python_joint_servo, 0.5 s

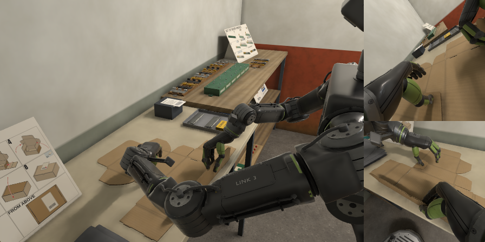R joints 34 41 -54 121 42 -66 70, 399 -43 47, -21 50 -84, 98 12 -17, 0, tips 17 40 123, 18 53 124, 4 53 123, -12 53 120, -27 53 108. L joints 61 24 -69 59 118 -43 -67, 599 19 46, 13 -39 -91, -29 86 -41, 60, tips 15 -10 124, 21 -85 126, 4 -85 125, -12 -86 122, -27 -87 109. Torso joints 425. Base. Camera 113 716 638, 42 -79 -44, -88 -47 -2
right.servo_j([0.598, 0.710, -0.942, 2.120, 0.742, -1.145, 1.224])
right.gripper.move(0.000)
right.move_thumb(0.017, 0.040, 0.123)
right.move_index(0.018, 0.053, 0.124)
right.move_middle(0.004, 0.053, 0.123)
right.move_ring(-0.012, 0.053, 0.120)
right.move_little(-0.027, 0.053, 0.108)
left.servo_j([1.058, 0.417, -1.203, 1.038, 2.057, -0.753, -1.174])
left.gripper.move(0.060)
left.move_thumb(0.015, -0.010, 0.124)
left.move_index(0.021, -0.085, 0.126)
left.move_middle(0.004, -0.085, 0.125)
left.move_ring(-0.012, -0.086, 0.122)
left.move_little(-0.027, -0.087, 0.109)
torso.move(0.425)
base.move(0.000, 0.000, 0.000)

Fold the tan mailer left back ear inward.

right.servo_j([0.589, 0.705, -0.954, 2.103, 0.737, -1.138, 1.214])
right.move_thumb(0.020, 0.072, 0.107)
right.move_index(0.020, 0.039, 0.118)
right.move_middle(0.005, 0.049, 0.121)
left.servo_j([1.268, 0.491, -1.342, 1.200, 1.949, -0.897, -0.904])
left.gripper.move(0.061)
left.move_thumb(0.015, -0.009, 0.125)
left.move_middle(0.004, -0.086, 0.125)
torso.move(0.426)
